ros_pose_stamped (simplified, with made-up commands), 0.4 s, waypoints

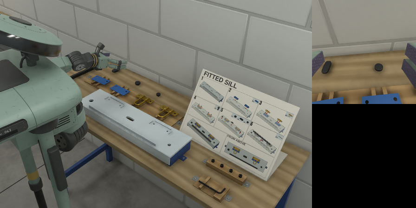R 701 346 171, 94 7 -33, 6 -100 -5, 120. Base. Camera -156 -898 976, 54 60 -59, 75 -67 1
pose: {position: {x: 0.7015, y: 0.3458, z: 0.1705}, orientation: {x: -0.814, y: -0.009, z: -0.580, w: 0.037}}
gripper: {position: 0.1200}
base: {forward: 0.0000, left: 0.0000, turn_left: 0.000}

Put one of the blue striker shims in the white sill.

pose: {position: {x: 0.6336, y: 0.3682, z: 0.1369}, orientation: {x: -0.895, y: -0.052, z: -0.416, w: 0.149}}
base: {forward: -0.0002, left: 0.0001, turn_left: 0.000}
